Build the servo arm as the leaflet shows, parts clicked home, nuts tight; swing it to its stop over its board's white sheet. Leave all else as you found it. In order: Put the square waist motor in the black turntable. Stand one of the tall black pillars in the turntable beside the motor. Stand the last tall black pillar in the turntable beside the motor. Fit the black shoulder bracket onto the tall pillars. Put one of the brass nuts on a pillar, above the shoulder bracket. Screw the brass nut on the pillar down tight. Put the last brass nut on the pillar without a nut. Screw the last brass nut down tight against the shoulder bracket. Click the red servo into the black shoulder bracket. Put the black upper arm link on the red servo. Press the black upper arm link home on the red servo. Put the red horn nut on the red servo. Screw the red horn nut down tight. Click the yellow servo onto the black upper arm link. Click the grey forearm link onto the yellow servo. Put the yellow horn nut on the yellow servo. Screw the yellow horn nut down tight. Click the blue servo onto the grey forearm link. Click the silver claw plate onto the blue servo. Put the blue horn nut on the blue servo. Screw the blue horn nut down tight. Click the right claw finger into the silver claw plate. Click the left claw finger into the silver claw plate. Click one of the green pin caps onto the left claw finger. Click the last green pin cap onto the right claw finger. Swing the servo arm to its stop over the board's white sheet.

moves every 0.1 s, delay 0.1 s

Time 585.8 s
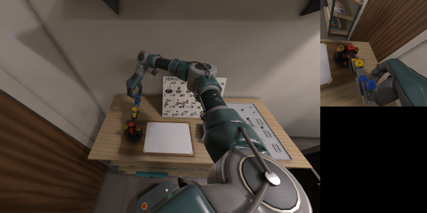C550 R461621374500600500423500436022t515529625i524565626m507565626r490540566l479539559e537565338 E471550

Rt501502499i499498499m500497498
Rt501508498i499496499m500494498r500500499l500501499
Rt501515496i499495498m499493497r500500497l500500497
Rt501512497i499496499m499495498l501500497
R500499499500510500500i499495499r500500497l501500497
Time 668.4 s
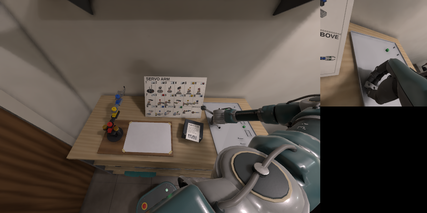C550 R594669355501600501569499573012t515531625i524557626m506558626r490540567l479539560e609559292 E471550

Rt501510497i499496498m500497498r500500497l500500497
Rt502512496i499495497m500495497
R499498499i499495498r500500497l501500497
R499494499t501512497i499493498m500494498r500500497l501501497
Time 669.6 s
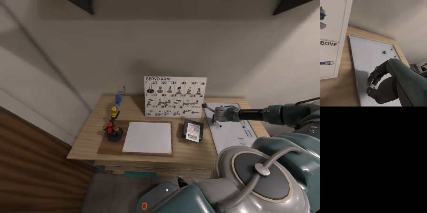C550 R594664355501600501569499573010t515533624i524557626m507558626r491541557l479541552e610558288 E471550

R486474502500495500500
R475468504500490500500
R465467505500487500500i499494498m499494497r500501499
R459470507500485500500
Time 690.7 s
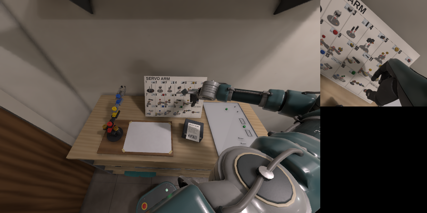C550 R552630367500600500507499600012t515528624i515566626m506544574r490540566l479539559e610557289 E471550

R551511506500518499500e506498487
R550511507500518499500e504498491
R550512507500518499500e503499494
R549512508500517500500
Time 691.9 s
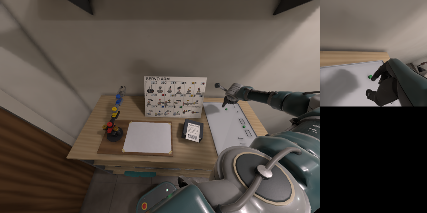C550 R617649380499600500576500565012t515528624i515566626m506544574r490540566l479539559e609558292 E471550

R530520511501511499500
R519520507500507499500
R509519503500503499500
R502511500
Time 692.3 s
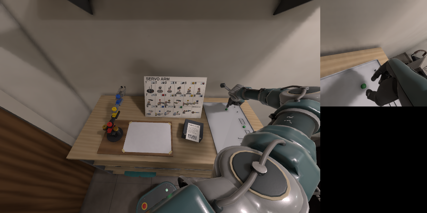C550 R631659385499600500585500552012t515528624i515566626m506544574r490540566l479539559e602563302 E471550

hold
R499499498
hold
R499501498
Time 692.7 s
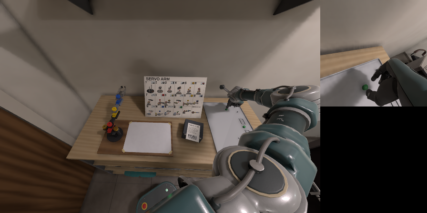C550 R632662386500600500586500552012t515528624i515566626m506544574r490540566l479539559e600565305 E471550

R498507498
R498513498
R498515498e489508512
R499513498e489508512
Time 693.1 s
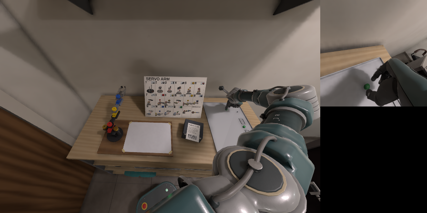C550 R632665386500600500586500552012t515528624i515566626m506544574r490540566l479539559e598566307 E471550

R499507499
hold
hold
hold
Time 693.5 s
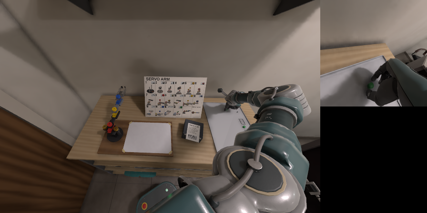C550 R632669386500600501586500552012t515528624i515566626m506544574r490540566l479539559e596568309 E471550

hold
Rt500506500i500495500
hold
Ri500494500
Rt500505500i501493500
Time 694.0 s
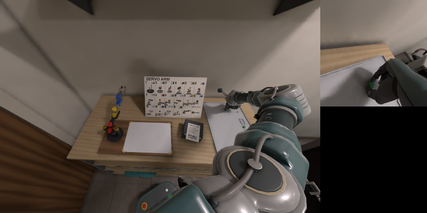C550 R632669386500600501586499552006t515532624i515563626m506543574r490540566l479539559e596568309 E471550

Rt500504500i501493500
Rt500501500i500496499
Rt500505498i501493497m500500499r500500499l500500499
Rt501510496i502489495m500500497r500500497l501500497
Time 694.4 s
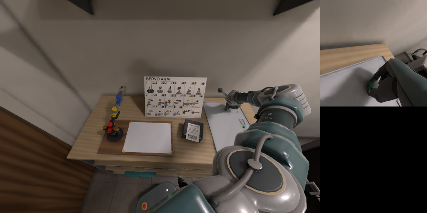C550 R632669386500600501586499552004t515533625i515560626m506543574r490540566l479539559e596568309 E471550

Rt501513496i502488496
Ri502490497m500500497r500500497
R499498497t502512496i502490497m500500497r500500497l501500497
R499495498m500500497
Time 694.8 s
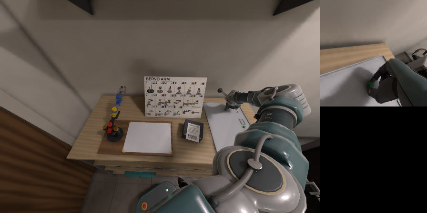C550 R632669386500600500586500552002t515534624i516559626m506544571r490540563l479539557e596568309 E471550

R499490498m500500497r500500497
R499484498i501489496m500500497r500501497l500500498
R499484498
Rm500500497r500501497l500501498
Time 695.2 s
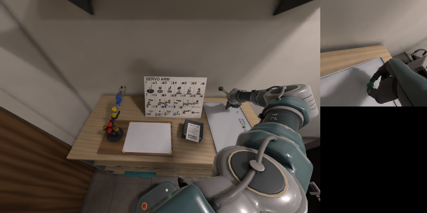C550 R632665386500600501586500552002t515534624i516559625m507544567r490540559l479539554e598566307 E471550

hold
hold
Rm500501498r500501499l500501499
R499498498
hold
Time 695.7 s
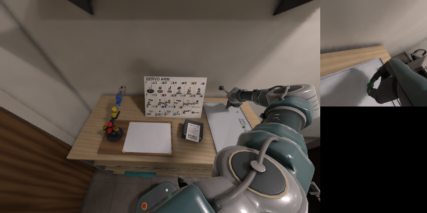C550 R632664386500600500586500552003t515534624i516559625m507544565r490541557l479540552e599565306 E471550

R498498498m500500499r499501499l500501499
hold
hold
hold
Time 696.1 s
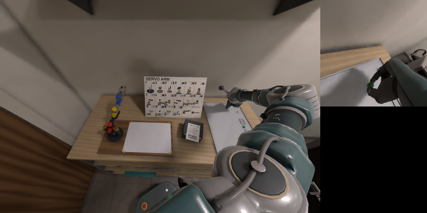C550 R631664386500600500586500552003t515534624i516559625m507545563r490542556l478542551e599565306 E471550

R490487494500498500500
R480476490500496500500
R470472485500493500500
R461474483500491500500
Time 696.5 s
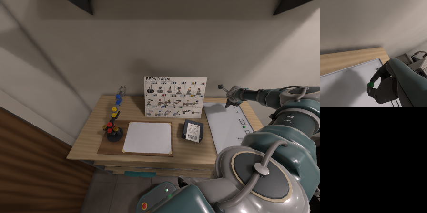C550 R626657383500600501583499555003t515534624i516559625m507545563r490542556l478542551e602562301 E471550

R455477484500489500500
R452480484500488501500
R451481485500488501500e508498484
R451482486500488500500e506500488
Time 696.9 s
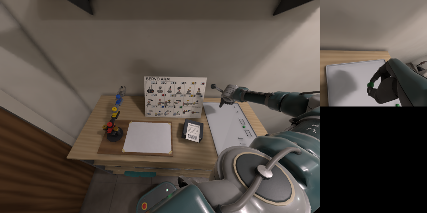C550 R607647377501600501573499568003t515534624i516559625m507545563r490542556l478542551e609558291 E471550

R450483487499488500500e503500493
R449483488499488501500e501500498
R449484489500487501500e500500501
R449485490500487500500e498501504
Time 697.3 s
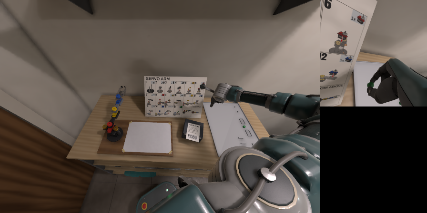C550 R585640372500600501559499580003t515534624i516559625m507545563r490542556l478542551e611558287 E471550

R449486492500487500500
R449486493499487501500
R448486493499487501500
R447486494500487500500
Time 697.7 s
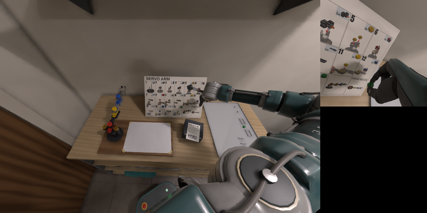C550 R563633369500600501542499591003t515534624i516559625m507545563r490542556l478542551e609558290 E471550

R448487495500487500500
R448487496500487500500
R448487497500487500500
R447487498500487500500
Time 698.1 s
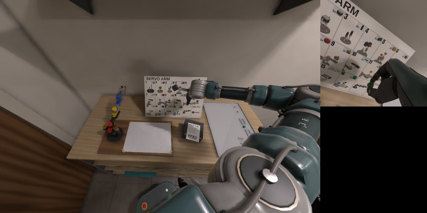C550 R540628367501600501524499597003t515534624i516559625m507545563r490542556l478542551e604559299 E471550

R447487500500487501500e479499529
R447488500500487501500e476497529
R448488501500487500500
R448489502500487500500
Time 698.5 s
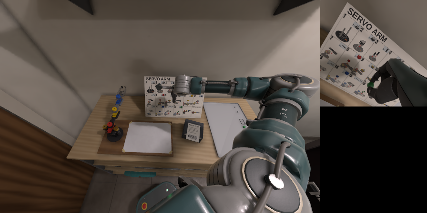C550 R514622368500600501502499600003t515534624i516559625m507545563r490542556l478542551e591559315 E471550

R448489504500487501500
R448489504500487501500
R448489505501487500500
R448490506501487500500e464495522
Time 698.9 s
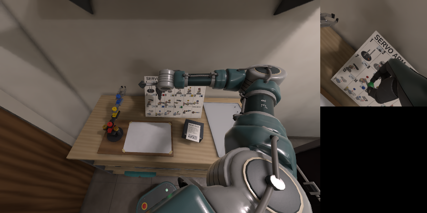C550 R495618370500600500484500599003t515534624i516559625m507545563r490542556l478542551e581559324 E471550

R448491508500487500500
R449491508500487500500
R449491509500487501500
R449492511501488501500
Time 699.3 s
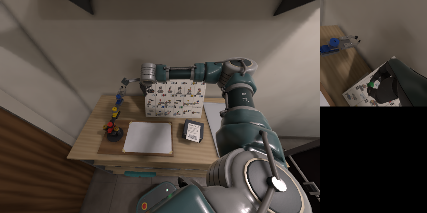C550 R472615374501600500465500594003t515534624i516559625m507545563r490542556l478542551e564558333 E471550

R449493513501488501500
R449495513500487500500
R450496514500487500500e456498507
R451497516501488501500e456499504
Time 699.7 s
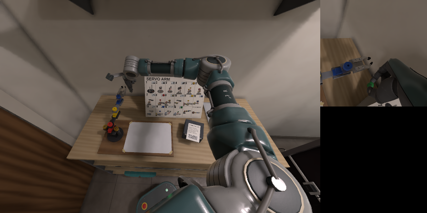C550 R450612380501600499447501585003t515534624i516559625m507545563r490542556l478542551e545558338 E471550

R457500516501489501500e458503502
R464504514501491501500
R476510510501494501500
R487514505501496500500
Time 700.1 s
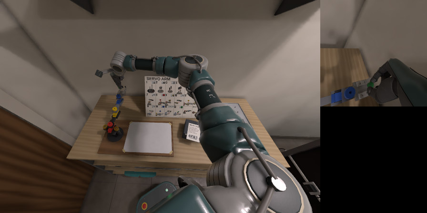C550 R432613386500600500435500576003t515534624i516559625m507545563r490542556l478542551e527558338 E471550

R495510502
hold
hold
hold
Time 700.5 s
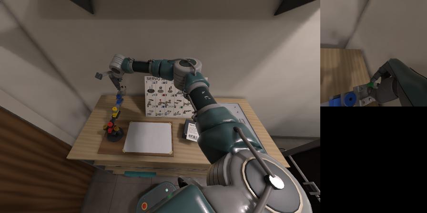C550 R430616388500600500433500574003t515534624i516559625m507545563r490542556l478542551e523561338 E471550

hold
R500500499
hold
R500500498
R500500498
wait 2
R500500499
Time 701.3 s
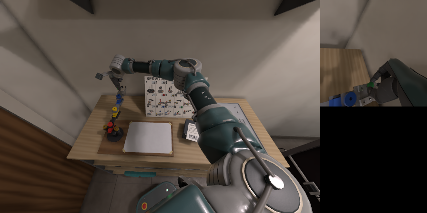C550 R430617388500600500433500574003t515534624i516559625m507545563r490542556l478542551e523561338 E471550

R500502499500501500500
R500503498
R500503498
R500502498
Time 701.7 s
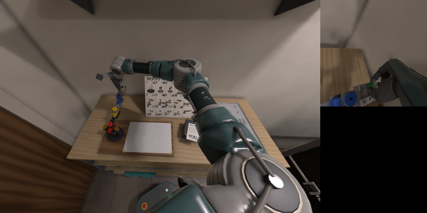C550 R430618388500600500434500575003t515534624i516559625m507545563r490542556l478542551e523562338 E471550

R500502498
hold
hold
hold
R500501498
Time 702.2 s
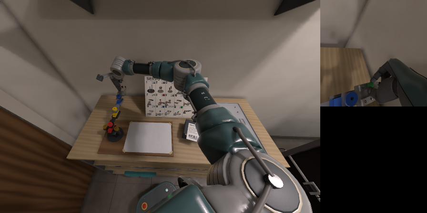C550 R430619388500600500434500575003t515535624i516559625m507545563r490542556l478542551e523562338 E471550

R500502498
hold
hold
hold
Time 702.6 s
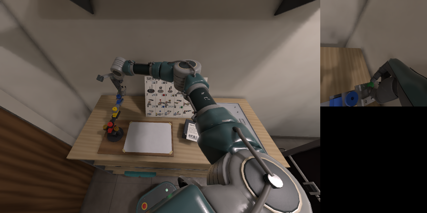C550 R430619388500600500434500575003t515535624i516559625m507545563r490542556l478542551e523562338 E471550

Rt501506499i501494499
Rt500499500i500499500
Ri500501500
Rt500498500i500501500
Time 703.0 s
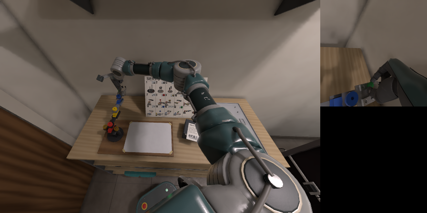C550 R430619388500600500434500575004t515533624i516560626m507545563r490542556l478542551e523562338 E471550

Rt500498500i500502500
Rt500497500i499503500
Rt500496500i499505499m500498503r500500503l500499503
Rm500497505r500499504
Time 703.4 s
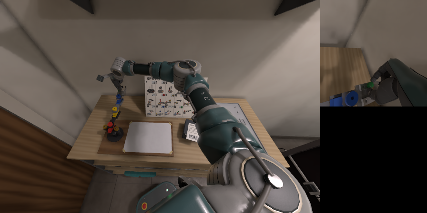C550 R430619388500600500434500575008t515531624i515563626m507545563r490542556l478542551e523562338 E471550

Rt500497500m500499507r501497504l501498506
Ri500501500m500500504r500499505l500499503
R500495499m500500503r500500504
R500486499m500500502r500500504l501499503
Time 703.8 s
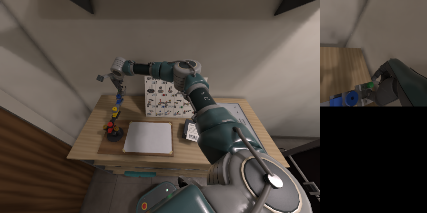C550 R430619388500600500434500575012t515528624i515567625m507543569r490540562l478540556e523562338 E471550

R499481499500498500500r500500502
R499482498500493500500m500500502r500500502
R500487499500489500500m499500502l500500502
R500492499500487500500r500500501
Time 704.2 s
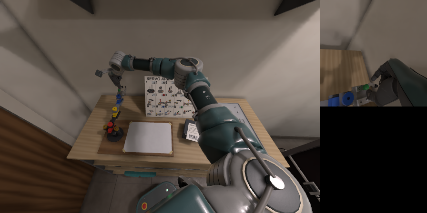C550 R430612388500600500429500570013t515527624i515567625m507542571r490540565l479539559e524560338 E471550

R499496499500488500500m500501502
R499498498500489500500
R499499498500492500500
hold
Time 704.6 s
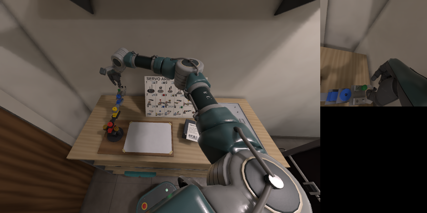C550 R430611388500600500417500556013t515527624i515567625m507543573r490540566l479539560e524561338 E471550

hold
hold
R500501498t500504500i500496500
R500503498
R500503498t500504500i500496500e498498500
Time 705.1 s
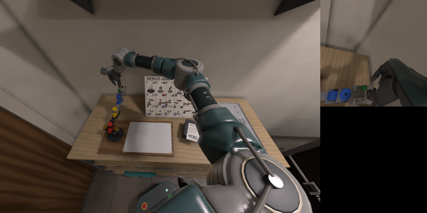C550 R430611388500600500417500555012t515528624i515566625m507543574r490540566l479539560e524561338 E471550

R499503498t500504500i500495500e499499499
R499502498t500504500
R500504498t500504500i501495500
R500503498t500504500i501495500
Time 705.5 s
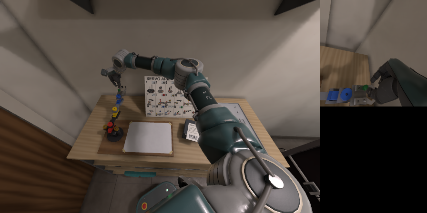C550 R430613388500600500417500555004t515533624i515560625m507543574r490540566l479539560e524561338 E471550

R500503498t500504500i501495500
R500504498t500504500i500495500
R500506498t500504500i500495500
R500506498t500504500
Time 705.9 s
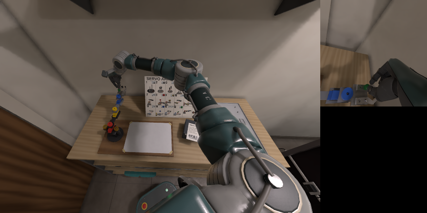C550 R430615388500600500417500555000t515538624i516555626m507543574r490540566l479539560e524562338 E471550

R499506498t500504500i501497499
R499505499t500503499i501495498
R500505499t501508497i502491497m500500498r500500498l500500498
R500507499t501512496i502487496m500500497r500500497l501500497
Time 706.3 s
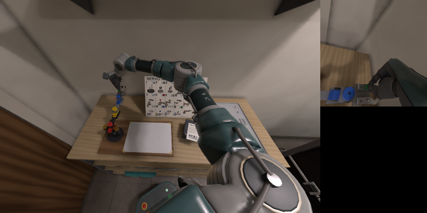C550 R430617388500600500417500555000t515540625i517552626m507543574r490540566l479539560e523564338 E471550

R500509499t501512496i502487495m500500497
R500510499i502487495m500500497r500500497l501501497
R500512499m500500497r500500497
Rm500500497l501500498
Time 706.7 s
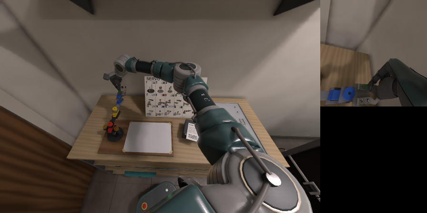C550 R429618389499600500417499556000t515541624i517551625m507543570r490540563l479539557e523565338 E471550

Rm500500497r500500497l500500498
R501506497t501510497i501489496m500500497l500500498
R501502497t501511496i501488495m500500497r500501497l500500498
R500500497m500500497l500501498
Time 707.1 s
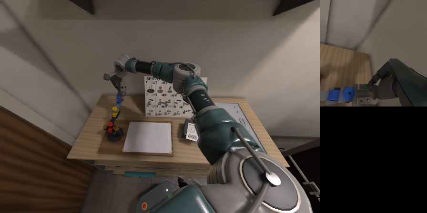C550 R429618389499600500417500555000t515541624i518551626m507543566r490540559l479540554e523565338 E471550

R500497497m500501498r500501498
R501495497
R501493497m500501499r500501499l500501499
Rm500501499
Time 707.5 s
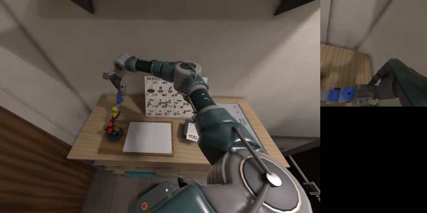C550 R430617388500600499417500555000t515541624i517550625m507544564r490541557l479541552e523564338 E471550

Rr499501499l500501499
Rr499501499
hold
hold
R499499498501504500500t501505498i501495498m500499502r500500502l500499501
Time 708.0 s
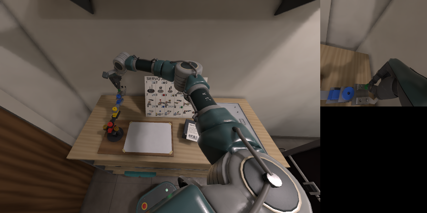C550 R430616388500600500417500555000t515541624i517550625m507545563r490543556l478542551e524563338 E471550

R500499498501509500500t500495499i499507500m500499506r500498506l501499503
R500499498500511500500t500488500i498515500m500498508l501498507
R500499498500512500500t500487500m500499508r500498508l501499505e496494500
R499500498500512500500t500490501i499511500m500500503
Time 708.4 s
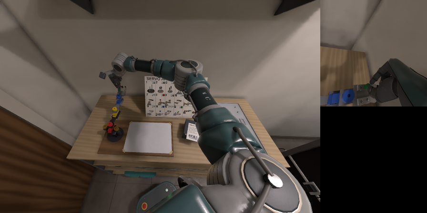C550 R430616388500600500425500566002t515534624i516559625m507543569r490541561l479540555e524562338 E471550

R500500498500511500500m499500502r500499503l500500502
R500504498500506500500m499500502r500500501
R500507498l500500502
R500510498
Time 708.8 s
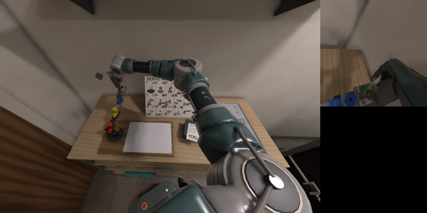C550 R430617388500600500434500575013t515527625i515566625m506543573r490540566l478540558e523561338 E471550

R500509498
R499505498l501499501
hold
hold
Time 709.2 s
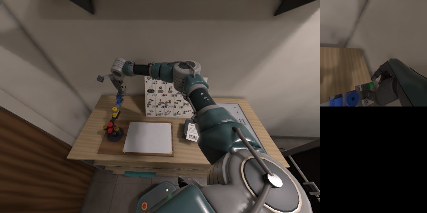C550 R430620388500600500433500575013t515527625i515567625m506543574r490540566l479539560e523563337 E471550

hold
Rt500506500i500496500
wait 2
Rt500505500i500496500
Rt500505500i500496500
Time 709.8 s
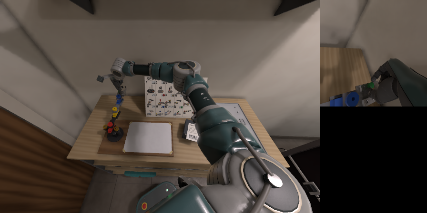C550 R430620388500600500433500575006t515532625i516563625m506543574r490540566l479539560e523563337 E471550

Rt500501499i500496500
Rt500499499i500495500
Rt501508498i501495499l500500499
R500500498t501515496i502490496m500500497r500500497l500500498
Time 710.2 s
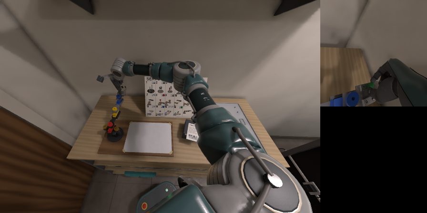C550 R430620388500600500433500575004t515533624i515560626m506543574r490540566l479539560e523563338 E471550

Rt502521494i503485494l501500497
R500499498r500500497
R500497499i502484494m500500497r500500497l501501497
R499496499m500500497r500500497
